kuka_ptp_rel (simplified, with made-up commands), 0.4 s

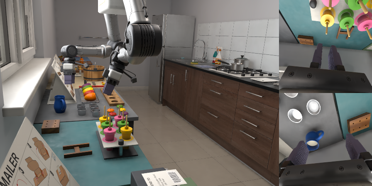R joints -20 18 -19 117 17 -87 35, 244 -183 984, 1 15 -99, 18 97 15, 94. L joints -2 47 -91 128 -25 -81 89, 86 163 1007, 37 -3 -93, 10 100 0, 19. Torso joints 667. Base. Camera 265 1199 1262, -30 -92 -24, -95 30 4

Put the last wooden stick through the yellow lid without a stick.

L: PTP_REL {A1 -0.07, A2 0.11, A3 0.04, A4 0.32, A5 -0.02, A6 -0.19, A7 -0.11}
